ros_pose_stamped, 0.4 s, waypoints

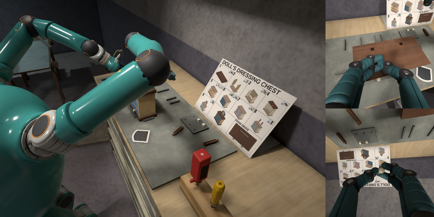R 607 -281 254, 53 -40 -75, 56 83 -4, 3, tips 0 -10 145, 12 12 146, -12 7 146. L 577 -58 198, 52 -50 -69, -69 -72 0, 0, tips 0 3 143, 12 -1 145, -12 1 144. Base. Camera -87 -716 689, 66 46 -60, 57 -82 0
right_pose: {position: {x: 0.6066, y: -0.2810, z: 0.2544}, orientation: {x: 0.267, y: 0.895, z: -0.124, w: 0.335}}
right_gripper: {position: 0.0027}
right_thumb: {thumb_x: 0.0000, thumb_y: -0.0103, thumb_z: 0.1446}
right_index: {index_x: 0.0115, index_y: 0.0119, index_z: 0.1464}
right_middle: {middle_x: -0.0115, middle_y: 0.0071, middle_z: 0.1457}
left_pose: {position: {x: 0.5775, y: -0.0580, z: 0.1975}, orientation: {x: 0.854, y: -0.344, z: 0.363, w: 0.147}}
left_gripper: {position: 0.0000}
left_thumb: {thumb_x: 0.0000, thumb_y: 0.0034, thumb_z: 0.1434}
left_index: {index_x: 0.0115, index_y: -0.0008, index_z: 0.1452}
left_middle: {middle_x: -0.0115, middle_y: 0.0007, middle_z: 0.1443}
base: {forward: 0.0000, left: 0.0000, turn_left: 0.000}

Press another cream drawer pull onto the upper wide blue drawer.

right_pose: {position: {x: 0.5563, y: -0.2063, z: 0.2541}, orientation: {x: -0.013, y: 0.896, z: -0.269, w: 0.354}}
right_gripper: {position: 0.0000}
right_thumb: {thumb_x: 0.0000, thumb_y: -0.0032, thumb_z: 0.1416}
right_index: {index_x: 0.0115, index_y: 0.0029, index_z: 0.1424}
right_middle: {middle_x: -0.0115, middle_y: 0.0049, middle_z: 0.1447}
left_pose: {position: {x: 0.5775, y: -0.0577, z: 0.1967}, orientation: {x: 0.854, y: -0.343, z: 0.363, w: 0.146}}
left_gripper: {position: 0.0001}
left_thumb: {thumb_x: 0.0000, thumb_y: -0.0101, thumb_z: 0.1358}
left_index: {index_x: 0.0115, index_y: 0.0102, index_z: 0.1392}
left_middle: {middle_x: -0.0115, middle_y: 0.0107, middle_z: 0.1391}
base: {forward: -0.0002, left: 0.0001, turn_left: 0.000}
